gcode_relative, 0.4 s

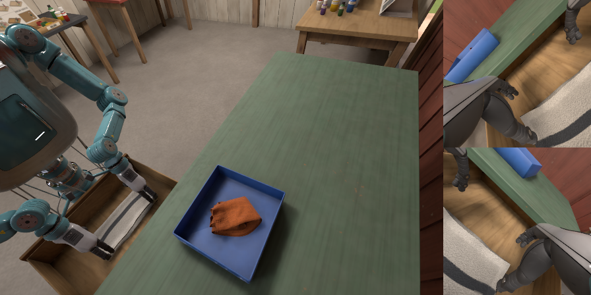R 499 -118 752, -13 0 -99, 99 -1 -13, 85, tips 15 -4 124, 21 97 125, 4 96 126. L 500 89 752, -12 -1 -99, -99 1 12, 85, tips 15 3 125, 21 -97 126, 4 -96 126. Base. Camera 1004 -37 1437, -38 51 -77, 87 48 -10

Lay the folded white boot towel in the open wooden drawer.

T1 G91 G1 X-43.9 Y0.9 Z69.6 A-0.6 B-5.1 C0.1 S96.0
T1 M100 (thumb) -0.6 -2.9 -1.0
T1 M100 (index) 0.1 3.4 -1.0
T1 M100 (middle) 0.0 3.7 0.1
T2 G91 G1 X-43.1 Y0.3 Z68.2 A0.2 B-4.8 C0.0 S96.0
T2 M100 (thumb) 0.0 3.8 -1.5
T2 M100 (index) 0.0 -5.8 -1.9
T2 M100 (middle) 0.0 -3.7 0.1
